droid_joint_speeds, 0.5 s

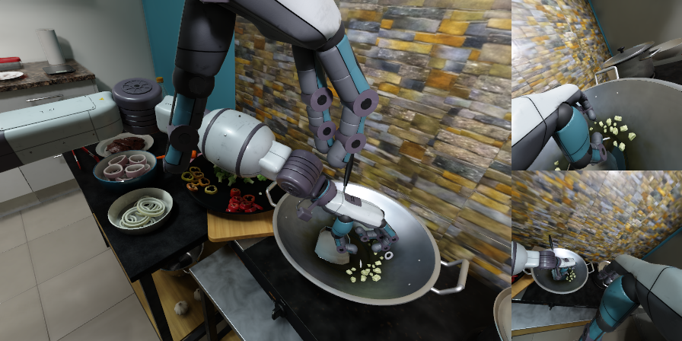R joints 153 35 -79 102 -95 98 -114, 692 -49 449, 0 0 -100, 100 0 0, 119, tips 21 -14 152, 30 130 154, 6 130 155. L joints -52 146 77 77 68 -29 42, 1000 78 65, 24 -21 -95, -90 32 -30, 16, tips 24 -33 133, 26 -83 135, 9 -54 93. Torso joints 334. Camera 639 -245 563, 21 80 -57, 97 -23 3

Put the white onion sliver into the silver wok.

[0.01, 0.00, 0.00, -0.01, 0.00, 0.00, 0.00, 0.00, 0.000, 0.000, 0.000, 0.000, 0.000, 0.000, 0.000, 0.000, 0.000, 0.24, -0.16, 0.06, 0.26, 0.14, -0.23, -0.02, 0.87, 0.000, 0.000, 0.000, 0.000, 0.000, 0.000, 0.000, 0.000, 0.000, -0.005]
